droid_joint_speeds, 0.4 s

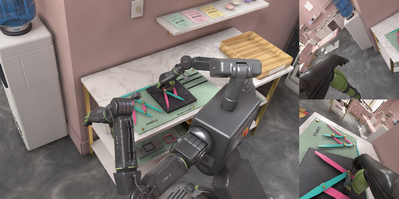R joints 50 64 -57 103 81 -53 -15, 480 -260 42, 0 0 -100, 69 73 0, 2, tips 17 34 106, 19 58 108, 7 44 65, -10 42 57, -22 41 52. L joints 6 95 38 121 97 -94 34, 344 373 356, 0 0 -100, -100 0 0, 96, tips 15 12 123, 21 -106 124, 4 -106 125, -13 -107 122, -28 -104 102. Torso joints 362. Base. Camera -244 932 1289, 41 -60 -69, -78 -62 7

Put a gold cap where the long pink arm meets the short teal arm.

[0.00, 0.00, 0.00, 0.00, 0.00, 0.00, 0.00, 0.92, 0.001, -0.016, 0.005, -0.003, 0.015, 0.000, 0.000, 0.000, 0.000, 0.000, 0.000, 0.000, 0.000, 0.000, 0.000, 0.00, 0.00, 0.00, 0.00, 0.00, 0.00, 0.00, 0.00, 0.000, 0.000, 0.000, 0.000, 0.000, 0.000, 0.000, 0.000, 0.000, 0.000, 0.000, 0.000, 0.000, 0.000, 0.000, 0.000, 0.000, 0.000, 0.000]
